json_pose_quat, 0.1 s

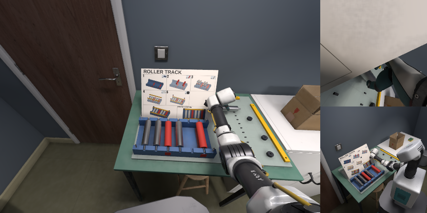R 580 -555 56, -10 -52 -85, 96 -26 5, 44, tips 15 17 125, 24 77 125, 6 77 125, -10 40 66, -21 39 59. Base. Camera 72 -22 653, 69 -14 -71, -20 -98 0
{"arm": {"position": [0.580, -0.555, 0.056], "rotation": [0.186, 0.767, 0.580, -0.204], "gripper": 0.044, "thumb": [0.015, 0.017, 0.125], "index": [0.024, 0.077, 0.125], "middle": [0.006, 0.077, 0.125], "ring": [-0.010, 0.040, 0.066], "little": [-0.021, 0.039, 0.059]}, "base": [0.000, 0.000, 0.000]}

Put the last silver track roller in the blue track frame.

{"arm": {"position": [0.580, -0.555, 0.043], "gripper": 0.045, "ring": [-0.010, 0.041, 0.065], "little": [-0.021, 0.039, 0.060]}}
